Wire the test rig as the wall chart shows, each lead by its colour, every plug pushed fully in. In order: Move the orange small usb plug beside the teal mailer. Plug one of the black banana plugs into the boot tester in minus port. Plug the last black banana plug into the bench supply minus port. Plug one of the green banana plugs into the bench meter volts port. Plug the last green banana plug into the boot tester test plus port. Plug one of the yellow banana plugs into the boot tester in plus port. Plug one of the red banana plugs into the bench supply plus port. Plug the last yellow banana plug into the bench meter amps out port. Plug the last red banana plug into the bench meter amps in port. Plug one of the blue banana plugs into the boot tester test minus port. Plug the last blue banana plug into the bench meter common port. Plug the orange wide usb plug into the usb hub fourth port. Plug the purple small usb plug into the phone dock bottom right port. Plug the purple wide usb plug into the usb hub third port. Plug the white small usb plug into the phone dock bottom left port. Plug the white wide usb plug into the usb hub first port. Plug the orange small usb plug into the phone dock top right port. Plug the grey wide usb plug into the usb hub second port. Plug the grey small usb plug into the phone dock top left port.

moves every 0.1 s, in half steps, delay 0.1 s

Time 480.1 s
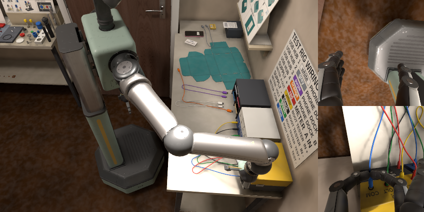C552 R580745347503598520504480598000t500489630i523602629m500505632r477602630e508660343 L425855533500600500536500407126t500576645i523426647m500426647r477426647e429724586

R503498501t500504498i500494505r500494505
R508496502t500504498i500494505r500494505
R513496502t500505498i500494505m500493496r500494505
R515496503i500493505r500494504
R520496503t500505497i500496503r500498502
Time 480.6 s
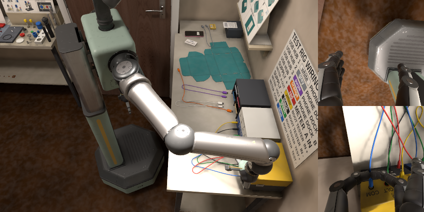C552 R581745346502598520504480598000t500490630i523593637m500505632r477593637e510659344 L425855533500600500536500407126t500576645i523426647m500426647r477426647e429724586

R523496504m500492495r500499500
R523496504t500506496i500498501m500491494r500498501
R523496504m500490494r500496502
R523496504i500497501r500494504
Ri500496502r500493504
